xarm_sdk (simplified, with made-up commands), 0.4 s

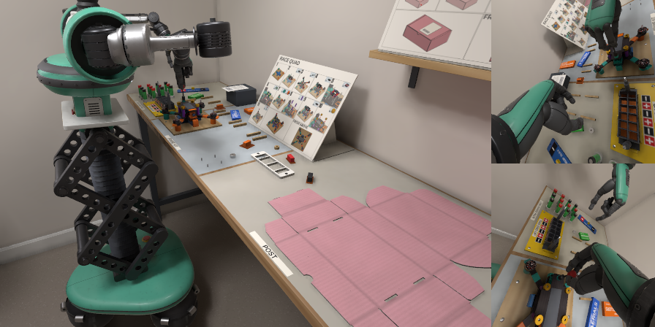R 330 125 146, 2 -3 -100, 27 96 -2, 6, tips 15 34 124, 23 53 124, 5 58 124, -10 43 56, -22 42 51. L 383 353 186, 1 0 -100, -64 77 -1, 21, tips 15 -22 125, 15 -72 125, 6 -44 75, -10 -40 66, -21 -39 60. Base. Camera -60 -1201 494, 41 78 -47, 89 -46 -1
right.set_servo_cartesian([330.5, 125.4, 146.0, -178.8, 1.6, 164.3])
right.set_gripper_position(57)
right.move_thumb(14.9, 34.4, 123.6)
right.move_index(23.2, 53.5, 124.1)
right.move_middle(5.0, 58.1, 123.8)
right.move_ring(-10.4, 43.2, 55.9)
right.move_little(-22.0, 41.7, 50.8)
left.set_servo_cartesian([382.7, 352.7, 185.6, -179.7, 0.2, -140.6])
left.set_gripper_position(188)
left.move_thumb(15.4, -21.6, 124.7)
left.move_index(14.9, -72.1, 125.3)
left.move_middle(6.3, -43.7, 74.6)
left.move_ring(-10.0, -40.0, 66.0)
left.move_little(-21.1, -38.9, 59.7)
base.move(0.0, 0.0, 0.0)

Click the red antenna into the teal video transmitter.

right.set_servo_cartesian([331.5, 125.1, 148.2, -178.5, 1.4, 164.3])
right.set_gripper_position(0)
right.move_thumb(17.7, 57.3, 114.7)
right.move_index(21.4, 45.5, 120.9)
right.move_middle(5.1, 48.1, 119.8)
right.move_ring(-10.5, 43.5, 55.5)
right.move_little(-21.4, 41.3, 51.8)
left.set_servo_cartesian([384.1, 353.5, 185.0, -179.7, 0.1, -140.6])
left.set_gripper_position(184)
left.move_thumb(15.5, -21.6, 124.8)
left.move_index(15.1, -71.9, 125.3)
left.move_middle(5.4, -43.8, 75.2)
left.move_ring(-10.1, -40.1, 66.5)
left.move_little(-20.8, -38.9, 59.7)
base.move(0.2, 0.1, 0.0)
